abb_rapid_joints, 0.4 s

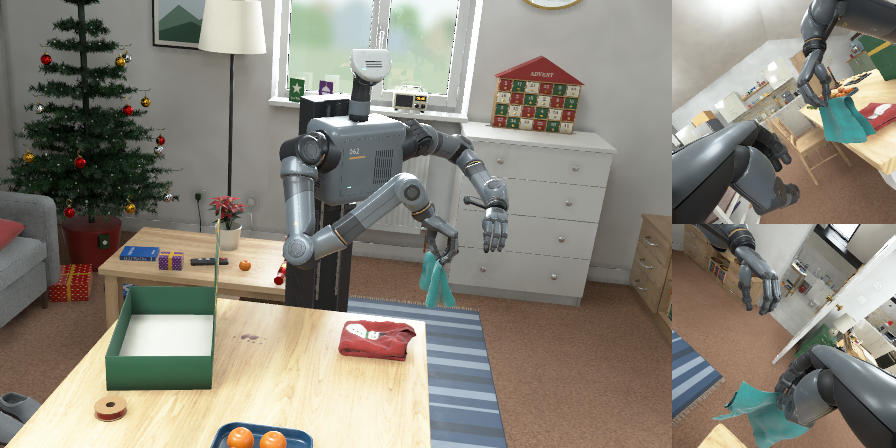R joints 27 21 -32 129 38 -95 5, 483 -18 219, 0 0 -100, 55 83 0, 0, tips 16 45 120, 25 58 124, 6 57 123, -13 54 121. L joints -31 72 3 123 -51 21 112, 456 208 202, 32 -36 -87, -68 55 -48, 27, tips 17 -25 124, 25 -69 124, 6 -69 124, -15 -69 121. Torso joints 663. Base. Camera 1734 -1282 917, -76 55 -34, 56 82 7
T_ROB_R: MoveAbsJ [26.6,20.6,-32.4,128.7,37.6,-94.9,5.3], vmax, fine, tool0;
T_ROB_R: g_MoveTo 0.0;
T_ROB_R: Set_thumb [16.2,45.0,120.2];
T_ROB_R: Set_index [24.5,58.3,123.9];
T_ROB_R: Set_middle [5.6,57.1,123.3];
T_ROB_R: Set_ring [-13.2,53.5,121.1];
T_ROB_L: MoveAbsJ [-31.4,72.5,2.8,123.0,-51.0,21.0,111.8], vmax, fine, tool0;
T_ROB_L: g_MoveTo 27.4;
T_ROB_L: Set_thumb [17.0,-24.7,123.7];
T_ROB_L: Set_index [25.5,-68.7,124.4];
T_ROB_L: Set_middle [5.6,-68.7,124.4];
T_ROB_L: Set_ring [-14.5,-68.8,121.0];
Set_torso [663.0];
Set_base [0.0,0.0,0.0];

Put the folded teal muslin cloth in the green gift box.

T_ROB_R: MoveAbsJ [26.6,20.9,-30.8,126.5,39.2,-93.8,3.4], vmax, fine, tool0;
T_ROB_R: Set_thumb [20.4,64.1,110.4];
T_ROB_R: Set_index [23.6,42.7,117.4];
T_ROB_R: Set_middle [5.6,50.3,120.3];
T_ROB_L: MoveAbsJ [-26.1,74.8,-2.1,121.9,-51.3,19.5,114.0], vmax, fine, tool0;
T_ROB_L: Set_thumb [17.2,-24.1,123.5];
T_ROB_L: Set_index [25.8,-68.7,124.4];
T_ROB_L: Set_middle [5.6,-68.3,124.3];
T_ROB_L: Set_ring [-14.7,-68.0,121.0];
Set_base [-98.2,0.0,-0.1];
